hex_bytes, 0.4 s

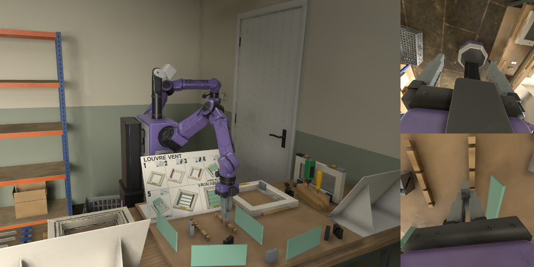R 130 599 1204, 0 100 0, 82 0 57, 15. L 106 337 2166, 0 100 0, 41 0 -91, 94. Base. Camera 708, 1 22 98, 100 -3 0

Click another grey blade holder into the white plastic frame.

965BDF6217F97FF859FFF800800800800800800000800800800
